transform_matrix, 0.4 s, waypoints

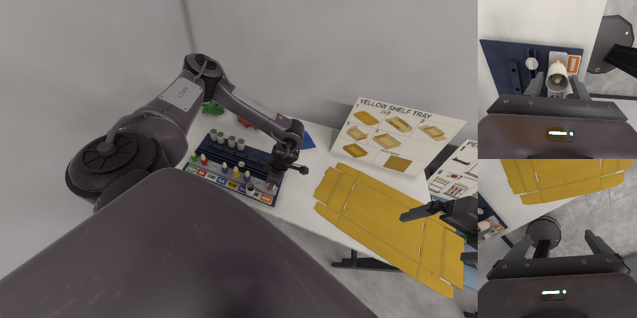R 452 -240 1140, 0 0 -100, 0 -100 0, 110. L 417 148 911, 0 0 -100, -93 -36 0, 55. Base. Head 44 57. Camera 107 48 1541, 39 38 -84, 69 -72 0
right matrix: 1.000 0.000 -0.001 0.452 0.000 -1.000 0.001 -0.240 -0.001 -0.001 -1.000 1.140; gripper: 0.110
left matrix: 0.355 -0.935 -0.001 0.417 -0.935 -0.355 0.000 0.148 0.000 0.000 -1.000 0.911; gripper: 0.055
base: 0.000 0.000 0.000
head: 0.766 0.994

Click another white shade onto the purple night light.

right matrix: 1.000 0.000 -0.003 0.452 0.000 -1.000 0.001 -0.240 -0.003 -0.001 -1.000 1.140
left matrix: 0.355 -0.935 0.000 0.412 -0.935 -0.355 0.000 0.153 0.000 0.001 -1.000 0.940
head: 0.764 0.994
